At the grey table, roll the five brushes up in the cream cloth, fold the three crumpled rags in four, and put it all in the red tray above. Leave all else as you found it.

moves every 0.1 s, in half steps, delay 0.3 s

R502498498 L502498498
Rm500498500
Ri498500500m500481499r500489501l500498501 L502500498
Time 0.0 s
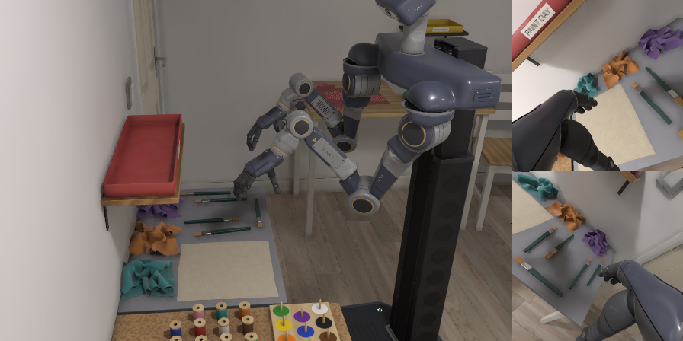C527 R511689671500600500402500480096t515488623i521606624m504606625r487607622l472604602e583694703 L502689589500600500598500520096t515512623i521394624m504394625r487393622l472396602e581693591

Ri496500500m500456485r500458494l502476507
Ri495500500m502445462r502437467l506446496
Rm502460457r503451448l507440468
Ri498500500m502484470l505463455
Rm501496488l501490465
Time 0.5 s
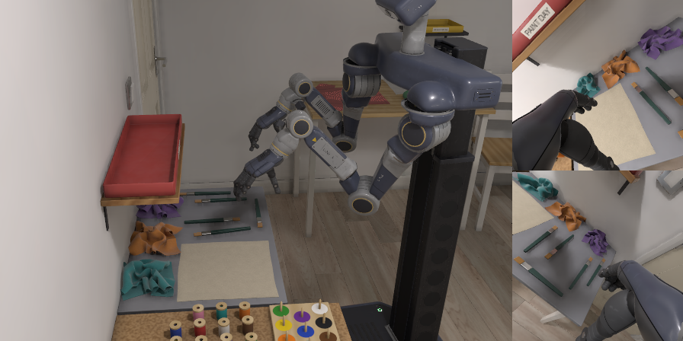C527 R511689671500600500402500480085t515488623i518605624m504571617r487576620l473588608e583694703 L502689589500600500598500520096t515512623i521394624m504394625r487393622l472396602e581693591

Rm500499494l500500486
Rt500501500i500499500m500500495r500500495l500501495
R500508486500502500500t500505501i500496501l501501497 L506500479
R494524463500504500500t500506501i500495501 L512502445500502500500
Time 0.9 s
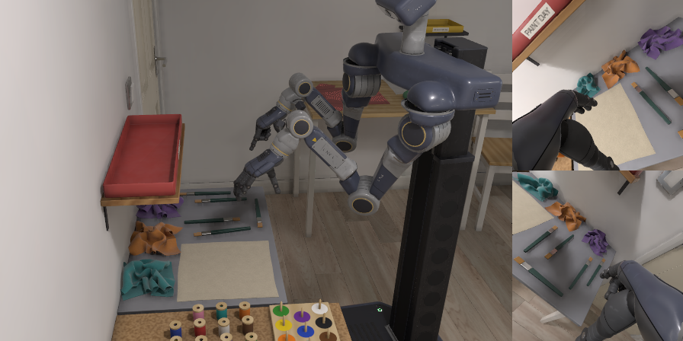C527 R511689671500600500402500480072t515488623i515605624m506543578r490540571l478538563e583694703 L502689589500600500598500520096t515512623i521394624m504394625r487393622l472396602e581693591

R490532449500504500500t500508501i500491501l500500499 L514502423500504500500
R490534445502506500500t500508501i500492501 L513502419
R490534447502506502500t500510499i500488495 L515504421500502500500
R490534449500506502500t500510494i500495499 L515504421500504500500
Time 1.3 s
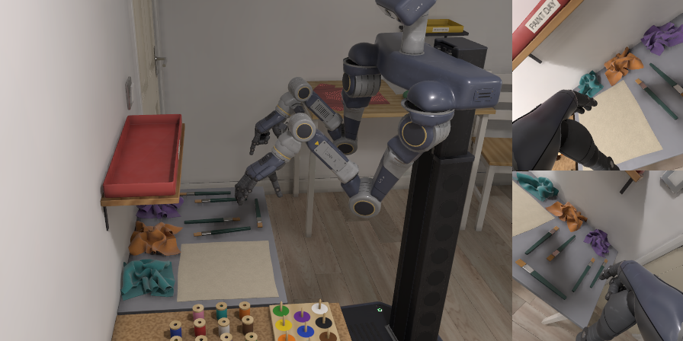C527 R510694665501600500402501482062t515495624i515598625m506544574r490540566l479539560e583696698 L504689579500600500598500518096t515512623i521394624m504394625r487393622l472396602e581695587

R490534449500506502500t500511488i500494493e499510476 L515504421
R490536449500506500500t500506491i500495491e496508479 L515502421500502500500
R490534449500506500500t501509488i501489485 L515504421500504500500
R490534449i501489490 L514504423
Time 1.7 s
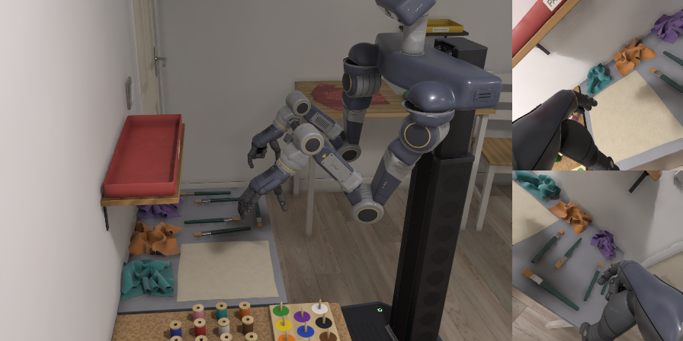C527 R507701655500600500401500486045t516507621i515589623m506544574r490540566l479539560e583699692 L506690564500600500599500516096t515512623i521394624m504394625r487393622l472396602e580696583

R489534451500504502500t501512494i501490495 L514504423500502500500
R491536457500506502500i501491499 L515502421500504500500e474492483
R494536467t500504499 L515502421e472490481
R496538479500502500500 L514504423500502502500e471490475
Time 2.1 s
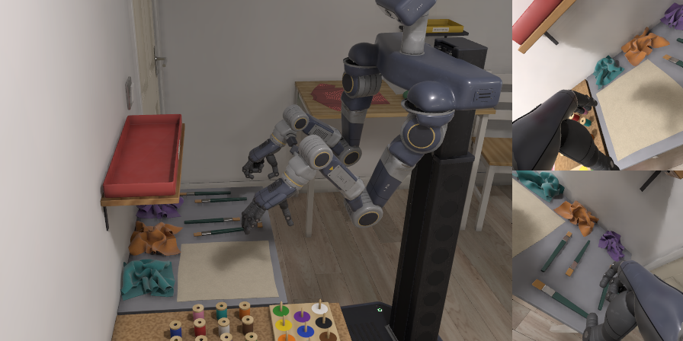C527 R504709644500600500401500490027t517517608i516575608m506544574r490540566l479539560e582700687 L509691547500600500599500514096t515512623i521394624m504394625r487393622l472396602e577696578

R499540490 L514504423500504502500
R500540498t500501500 L514502423
R502538502t500501500 L514502423500502500500
R504540502t501503500 L514504425500502500500
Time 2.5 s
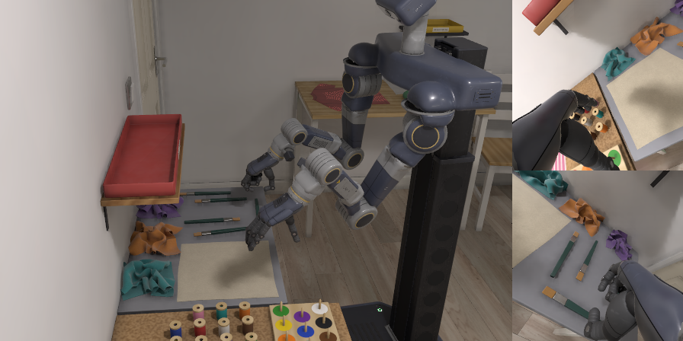C527 R503717637500600500400500493018t517523606i517568608m506544574r490540566l479539560e583702683 L512692529500600500599500512096t515512623i521394624m504394625r487393622l472396602e571694574

R502530500t500501500i500498499 L512502445498502500500
R502512500t500503499i500495498m500500498r500500498l500500498 L507500477
Rt500501500i500501500m500500501r500501500l501500500
Ri500502500m500500501 L502498500500500500500
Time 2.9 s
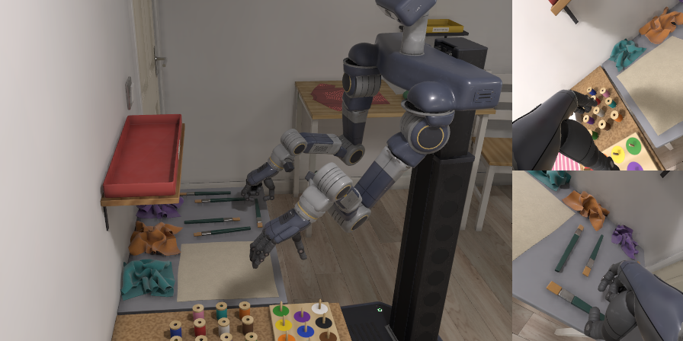C527 R503727637500600500400500493015t517525606i517567608m506544574r490540566l479539560e584700690 L515693512500600500600500509096t515512623i521394624m504394625r487393622l472396602e564691564

Rr500500501l500500501
hold
L502500502
Ri500500501
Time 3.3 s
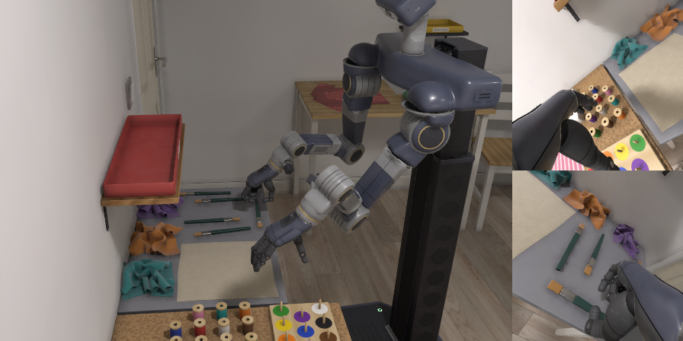C527 R503727637500600500400500493014t517526606i517568607m506544574r490540566l479539560e584700690 L515693511500600500600500509096t515512623i521394624m504394625r487393622l472396602e564691563

R504498500
hold
hold
R502502500
R504514502
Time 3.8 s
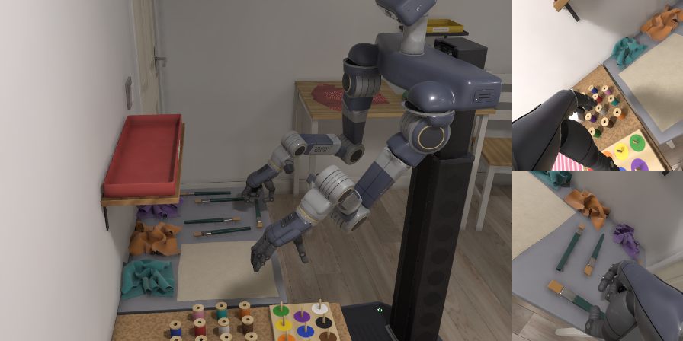C527 R503727637500600500400500493014t517526606i517568608m506544574r490540566l478539560e584700690 L515693511500600500600500509096t515512623i521394624m504394625r487393622l472396602e564691563

R504528504
R503534506e495488528
R504532504e488484533
R504524502e489488523
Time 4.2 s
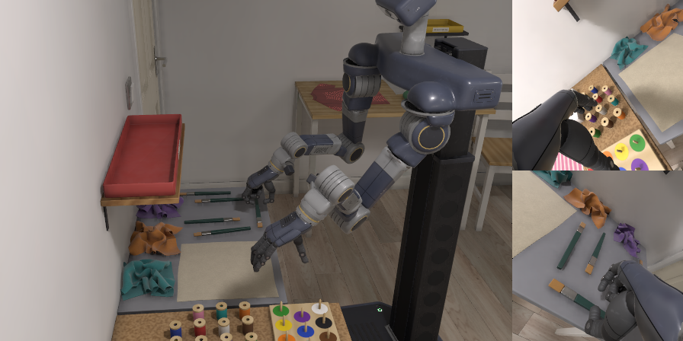C527 R503730638500600500400500493014t517526606i517568608m506544574r490540566l478539560e585699693 L515693511500600500600500509096t515512623i521394624m504394625r487393622l472396602e564691563

R502516500
R502514500
R502512500
R502510502
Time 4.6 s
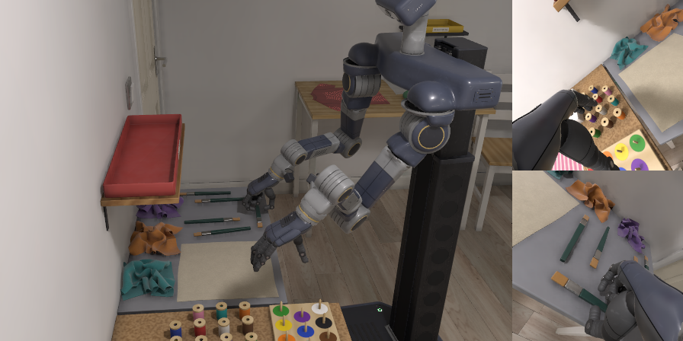C527 R503735638500600500400500493014t517526606i517568608m506544574r490540566l478539560e583697697 L515693512500600500600500509096t515512623i521394624m504394625r487393622l472396602e564691563

R502506502
R502504500
R502504500
hold
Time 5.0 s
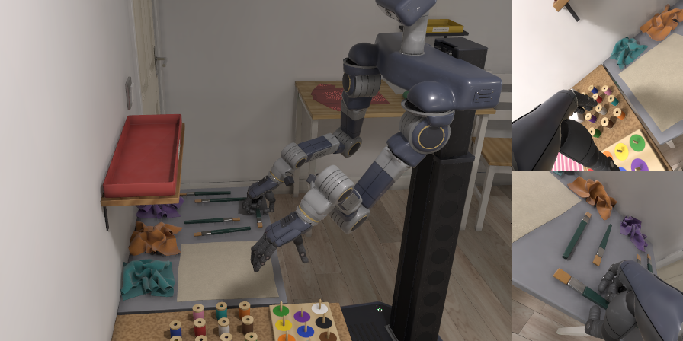C527 R503738638500600500400500493014t517526606i517568608m506544574r490540566l478539560e583696698 L515693511500600500600500509096t515512623i521394624m504394625r487393622l472396602e564691563

hold
hold
R502502500
R502504500
hold
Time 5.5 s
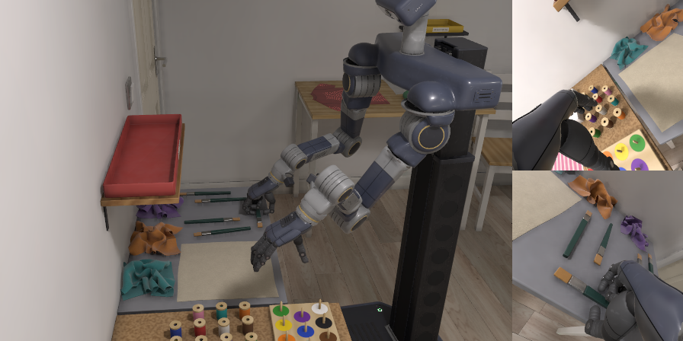C527 R503739638500600500400500493014t517526606i517568608m506544574r490540566l478539560e583696698 L515693511500600500600500509096t515512623i521394624m504394625r487393622l472396602e564691563

hold
hold
R500500500
R500502500
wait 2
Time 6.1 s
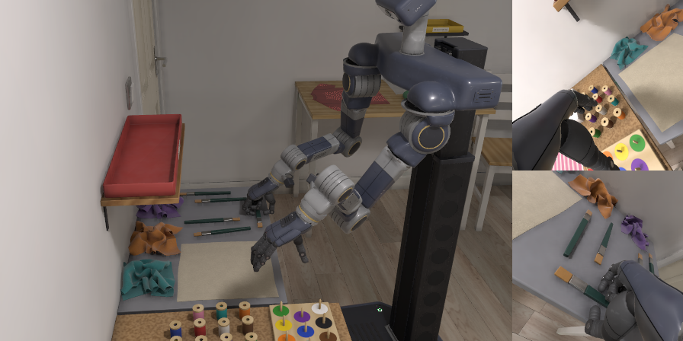C527 R503739638500600500400500493014t517526606i517568608m506544574r490540566l478539560e583696698 L515693511500600500600500509096t515512623i521394624m504394625r487393622l472396602e564691563

Rt500504500i500495500
Rt500505500
Ri500495500
Ri501495500
Ri501495500
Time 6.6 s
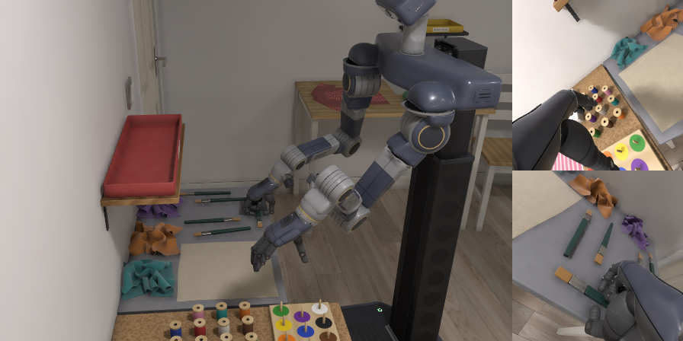C527 R503740638500600500400500493011t517528606i517565608m506544574r490540566l478539560e583696698 L515693511500600500600500509096t515512623i521394624m504394625r487393622l472396602e564691563

Rt501502500i501495500
Rt500503500i500495500
Rt500500499i500498499
Rt500502498i500497498m500500497r500500497l501500498
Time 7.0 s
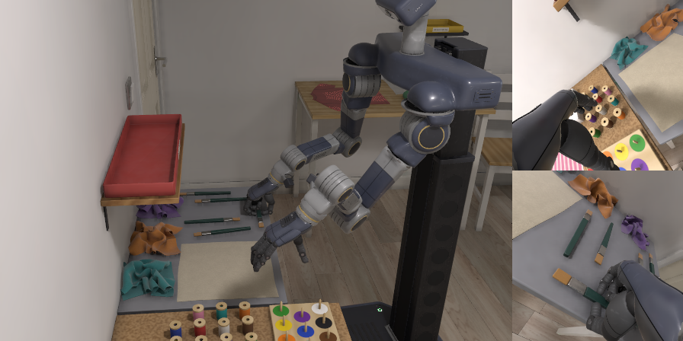C527 R503740638500600500400500493005t517531606i518560608m506544574r490540566l478539560e583696698 L515693511500600500600500509096t515512623i521394624m504394625r487393622l472396602e564691563

hold
Rt501504498i501496498m500500497r500500497l501500497
Rm500500497r500500497
Rt500503499m500500497r500500497l500500497
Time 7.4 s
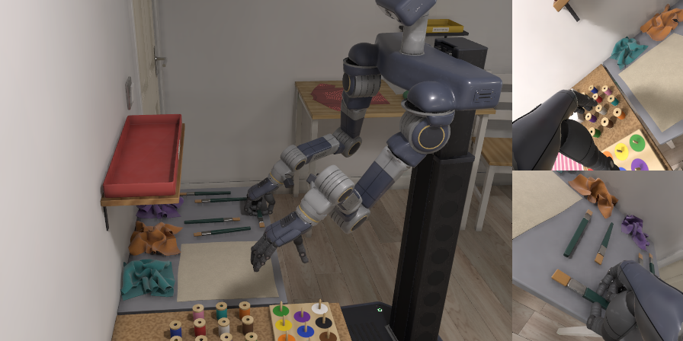C527 R503740638500600500400500493004t517532606i518558608m506544572r490540564l479539558e583696698 L515693511500600500600500509096t515512623i521394624m504394625r487393622l472396602e564691563

Rm500500497r500500497
hold
Rm500500497r500501498l500501498
hold
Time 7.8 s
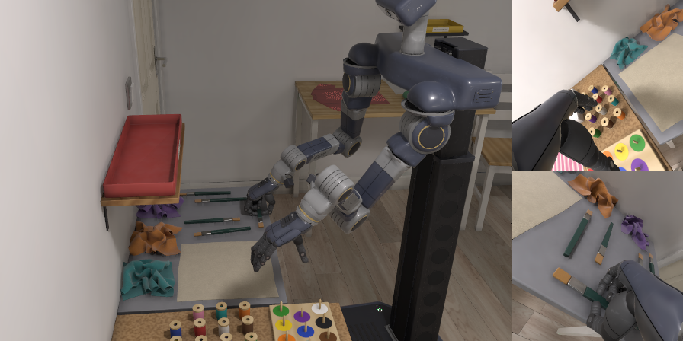C527 R503740638500600500400500493003t518533606i519559608m506544569r491540561l479539555e583696698 L515693511500600500600500509096t515512623i521394624m504394625r487393622l472396602e564691563

hold
R502492500m500501498r499501499l500501499
R502484500
R502480500
R502480500
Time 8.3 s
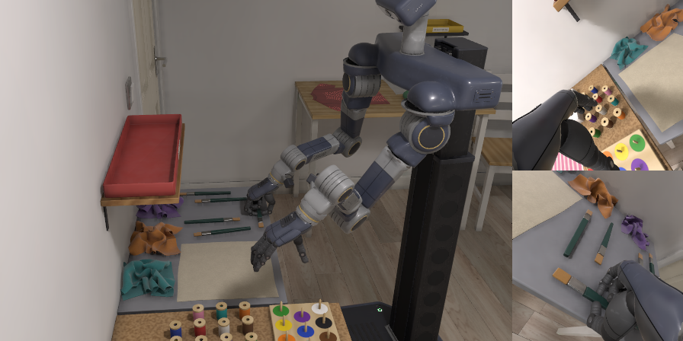C527 R503740638500600500400500493003t518533606i519559608m506544565r491541559l479540553e583696698 L515693511500600500600500509096t515512623i521394624m504394625r487393622l472396602e564691563

R502480500
R502480500
R502482498
R502484500
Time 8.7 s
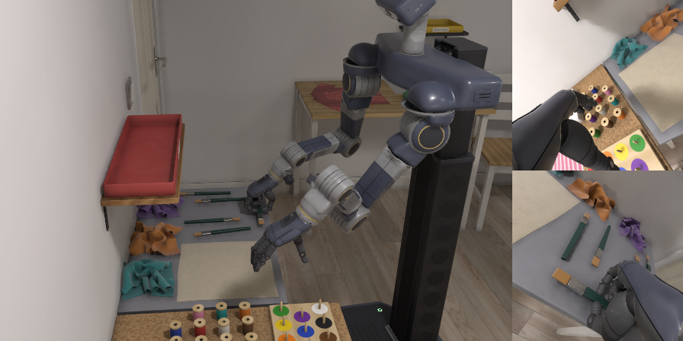C527 R503736638500600500400500493004t518533606i519559608m506545564r490541558l478541552e583696698 L515693511500600500600500509096t515512623i521394624m504394625r487393622l472396602e564691563

R502488500
hold
hold
R502500500500502500500
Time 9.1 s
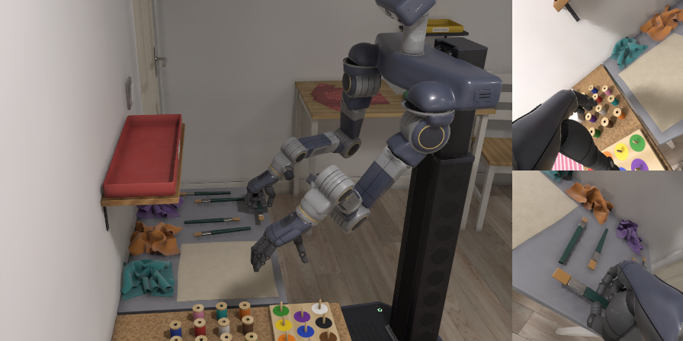C527 R503732638500600500400500493004t518533606i519559608m506545564r490541558l478541552e582697697 L515693511500600500600500509096t515512623i521394624m504394625r487393622l472396602e564691563

hold
hold
R494494479
R484488458
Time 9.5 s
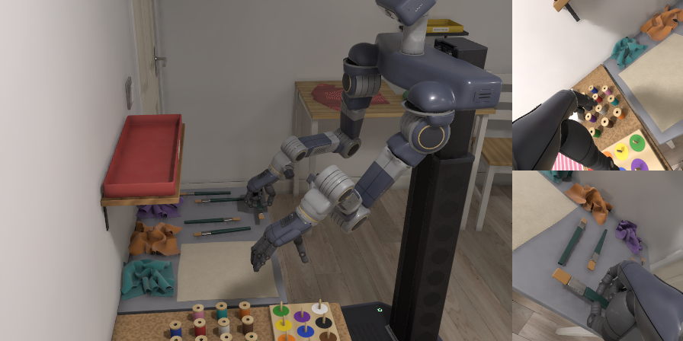C527 R503732638500600500400500493004t518533606i519559608m506545564r490541558l478541552e582697697 L515693511500600500600500509096t515512623i521394624m504394625r487393622l472396602e564691563

R484486448
R485488450
R489492455
R491494457
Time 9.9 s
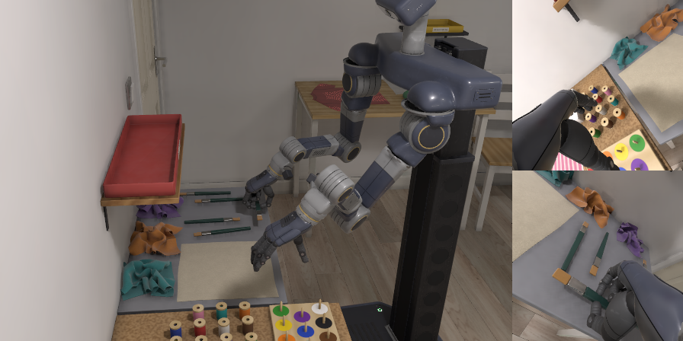C527 R501730634500600500400500493004t518533606i519559608m506545564r490541558l478541552e581700690 L515693512500600500600500509096t515512623i521394624m504394625r487393622l472396602e564691563

R485492452
R483494438
R484496426
R485496420498498502500
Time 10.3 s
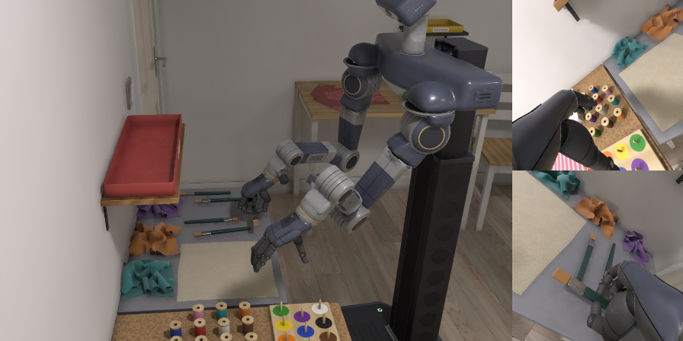C527 R499729623501600501400501493004t518533606i519559608m506545564r490541558l478541552e576702680 L515693511500600500600500509096t515512623i521394624m504394625r487393622l472396602e564691563

R485498418e417470467
R485498420500498500500
R485498420500498500500
R485498420
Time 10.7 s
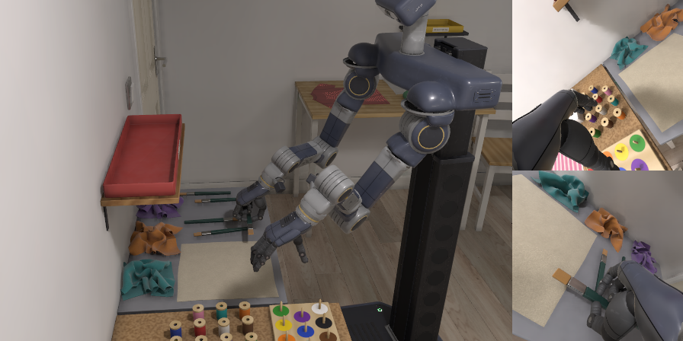C527 R494728606500600500400500493004t518533606i519559608m506545564r490541558l478541552e552695675 L515693511500600500600500509096t515512623i521394624m504394625r487393622l472396602e564691563

R485498420
R483498420
R484498422498498502500
R486500428e473464439
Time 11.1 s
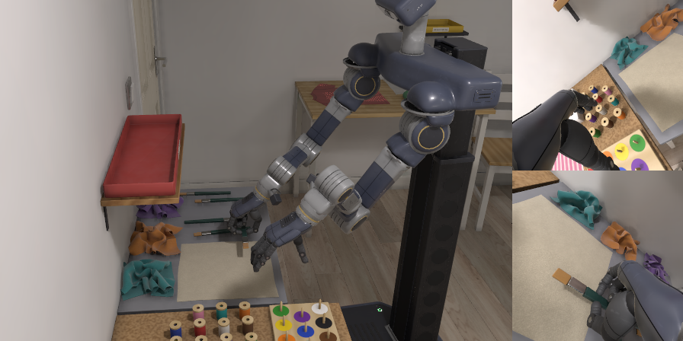C527 R490728588500600501400500492004t518533606i519559608m506545564r490541558l478541552e540689662 L515693511500600500600500509096t515512623i521394624m504394625r487393622l472396602e564691563

R489504438
R491510451
R494516463
R495518473
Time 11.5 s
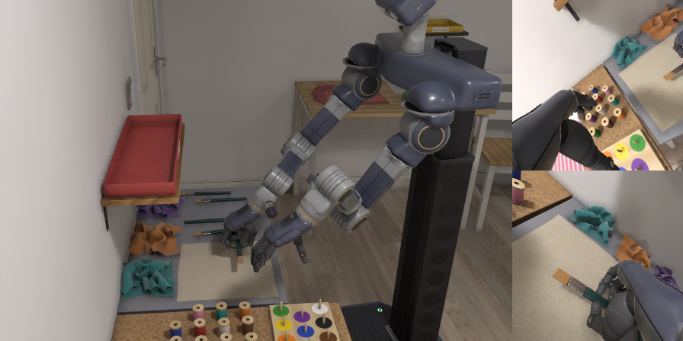C527 R487728572500600500400500491004t518533606i519559608m506545564r490541558l478541552e535683651 L515693511500600500600500509096t515512623i521394624m504394625r487393622l472396602e564691563

R496518481
R499520490
R500520496
R502518500
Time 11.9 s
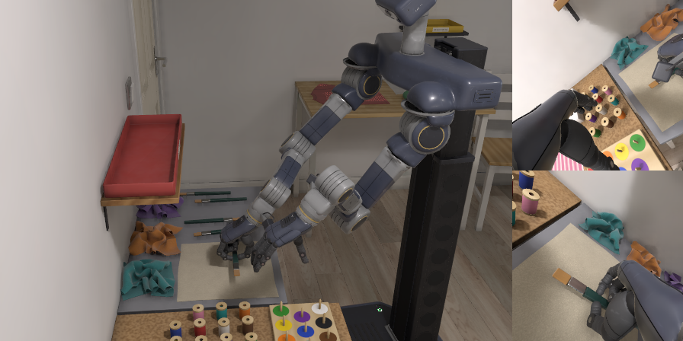C527 R485732562500600500400500491004t518533606i519559608m506545564r490541558l478541552e534678641 L515693511500600500600500509096t515512623i521394624m504394625r487393622l472396602e564691564

R502516502
R502510502
R502506502
R502504502
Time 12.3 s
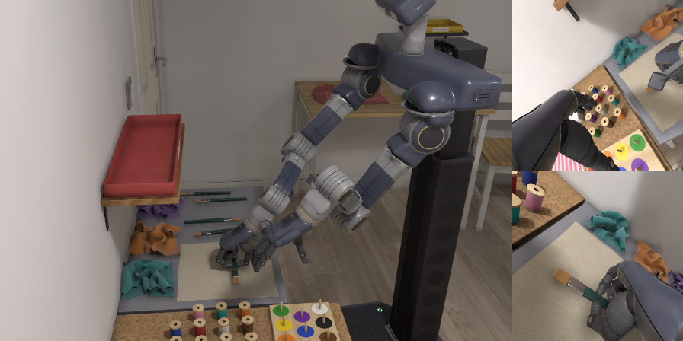C527 R485736561500600500400500491004t518533606i519559608m506545564r490541558l478541552e535679639 L515693511500600500600500509096t515512623i521394624m504394625r487393622l472396602e564691563

hold
R502500502
hold
hold
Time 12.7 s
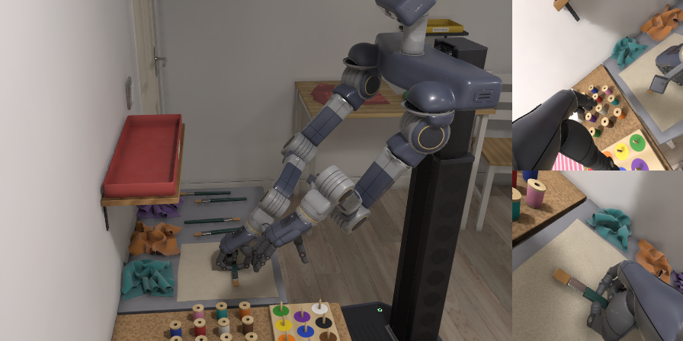C527 R485739561500600500400500491004t518533606i519559608m506545564r490541558l478541552e536679639 L515693511500600500600500509096t515512623i521394624m504394625r487393622l472396602e564691563

hold
hold
Rt499502499i501494497r500501499
hold
R502498504
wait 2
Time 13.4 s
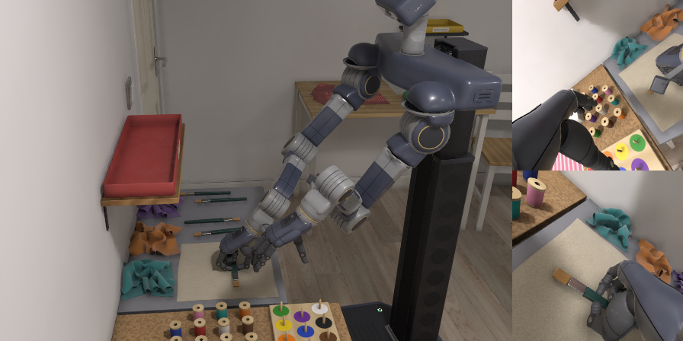C527 R485739561500600500400500491004t518533606i519559608m506545564r490542558l478541552e536679639 L515693511500600500600500509096t515512623i521394624m504394625r487393622l472396602e564691563

hold
Rt500501499i501497498
Rt500501500i500499500
Rt500498500i500501500
Rt500497501i499503500
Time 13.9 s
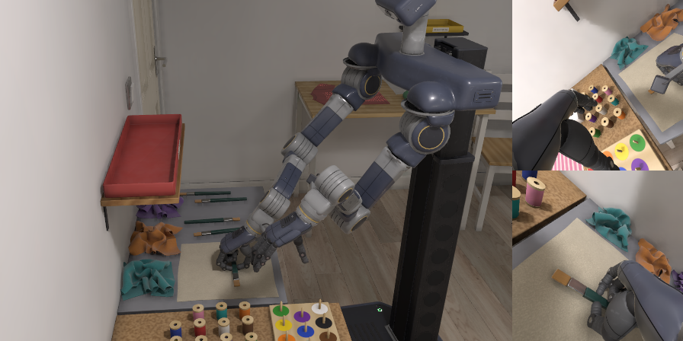C527 R485739562500600500400500491004t517533606i519559608m506545564r490542557l478541552e536679640 L515693511500600500600500509096t515512623i521394624m504394625r487393622l472396602e564691563

Rt500496500i500504499
Rt500494500i499507500m500499502r500499502l500500501
Rt500497500i499505500m500499505r500499504l501498503
Rt500499500m500499507l501497503
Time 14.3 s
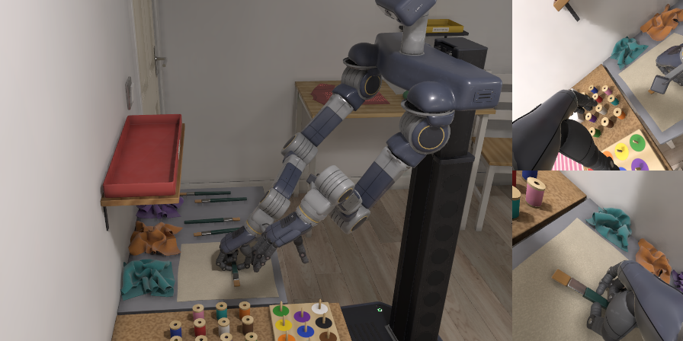C527 R485739562500600500400500491006t517531607i518560608m506545564r490542557l478541552e536679640 L515693511500600500600500509096t515512623i521394624m504394625r487393622l472396602e564691563

Rm500500506l501498503
Rm500500505r500500502
Rr500500502l500500502
Rr500500502
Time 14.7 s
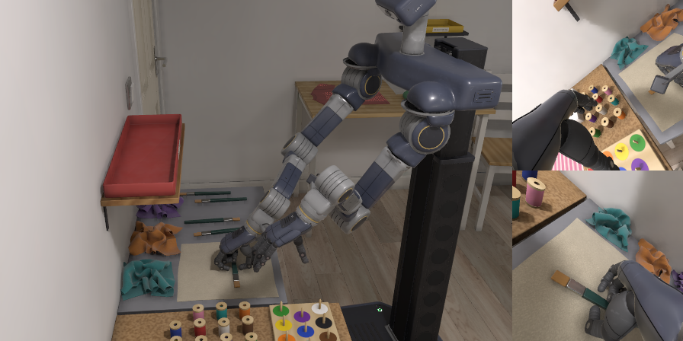C527 R485739562500600500400500491013t517527607i517567608m506543570r490541561l479539555e536679640 L515693511500600500600500509096t515512623i521394624m504394625r487393622l472396602e564691563

Rm500500501r500500502l500500502
Rr500500502
Rr500500502
R500492502l500501501
R500478502r500499501
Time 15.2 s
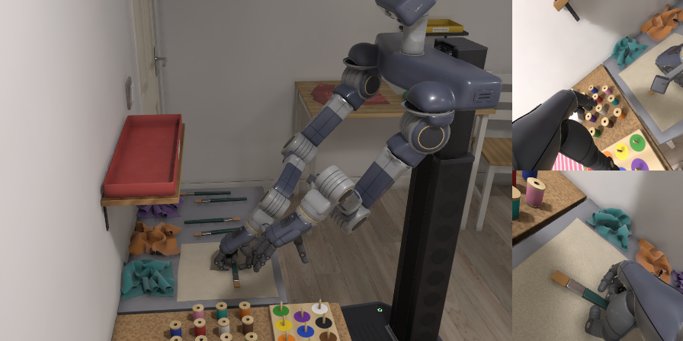C527 R485739562500600500400500491013t517527607i517567608m506543574r490541565l479538559e536679640 L515693511500600500600500509096t515512623i521394624m504394625r487393622l472396602e564691563

R502470504500498500500t500499500i500501500
R501472508500494500500
R498476514500488500500
R498484520500482500500
R495490528500474500500
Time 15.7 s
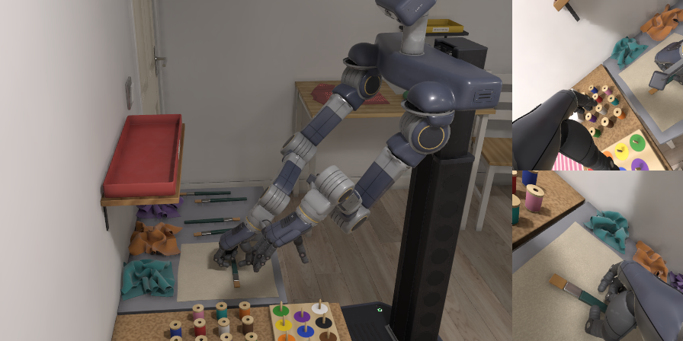C527 R485734562500600500400500490014t517527607i517567608m506543574r490540566l478539559e535679641 L515693511500600500600500509096t515512623i521394624m504394625r487393622l472396602e564691563

R493494531500470500500e492508551
R492496535500468500500
R492496537500466500500
R494496536500466500500
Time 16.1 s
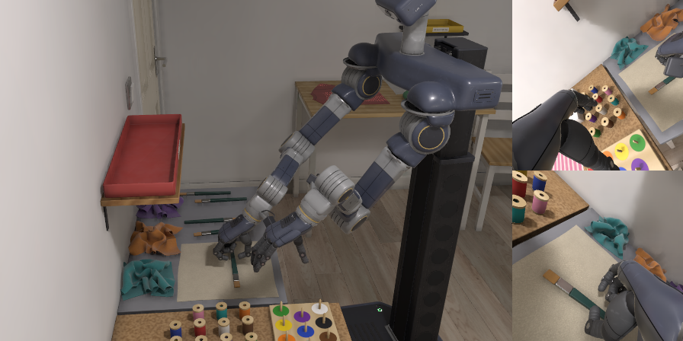C527 R484731565500600500403500477014t517526607i517568608m506543574r490540566l478539559e534681648 L515693511500600500600500509096t515512623i521394624m504394625r487393622l472396602e564691563

R492496535500466500500
R492496535500466500500
R492496535500466500500
R492496535500466500500
